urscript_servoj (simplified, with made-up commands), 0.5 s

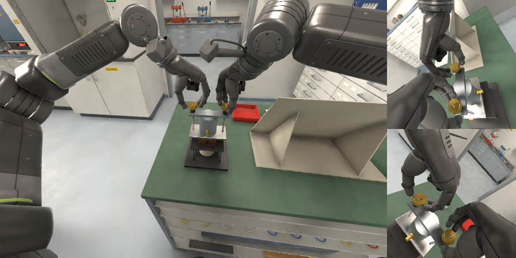R joints 121 17 -89 92 88 -72 50, 492 52 234, 0 -1 -100, 87 49 -1, 32, tips 14 22 124, 24 70 125, 6 70 125, -10 41 60, -22 40 53. L joints 113 50 -81 100 108 -74 -2, 474 151 234, 0 1 -100, -55 83 1, 33, tips 15 -23 124, 23 -71 125, 6 -71 125, -10 -42 59, -22 -40 54. Torso joints 247. Base. Head 18 37. Camera 117 28 463, 71 24 -66, 30 -95 -2
right: servoj([2.1085, 0.2961, -1.5601, 1.6021, 1.5343, -1.2640, 0.8675])
right: rq_move(169)
right: set_thumb([0.014, 0.022, 0.124])
right: set_index([0.024, 0.070, 0.125])
right: set_middle([0.006, 0.070, 0.125])
right: set_ring([-0.010, 0.041, 0.060])
right: set_little([-0.022, 0.040, 0.053])
left: servoj([1.9794, 0.8665, -1.4089, 1.7455, 1.8812, -1.2935, -0.0337])
left: rq_move(168)
left: set_thumb([0.015, -0.023, 0.124])
left: set_index([0.023, -0.071, 0.125])
left: set_middle([0.006, -0.071, 0.125])
left: set_ring([-0.010, -0.042, 0.059])
left: set_little([-0.022, -0.040, 0.054])
set_torso([0.247])
set_base([0.000, 0.000, 0.0000])
set_head([0.3079, 0.6399])

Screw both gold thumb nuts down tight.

right: servoj([1.8589, 0.2421, -1.2796, 1.2311, 1.9822, -1.3995, -0.5176])
right: set_thumb([0.015, 0.023, 0.124])
right: set_middle([0.007, 0.071, 0.125])
right: set_ring([-0.010, 0.040, 0.065])
right: set_little([-0.022, 0.040, 0.058])
left: servoj([2.2008, 0.7421, -1.6161, 1.9461, 1.4480, -1.5460, 1.2792])
left: rq_move(169)
left: set_index([0.023, -0.070, 0.125])
left: set_ring([-0.010, -0.040, 0.066])
left: set_little([-0.022, -0.040, 0.058])
set_base([0.000, 0.000, -0.0003])
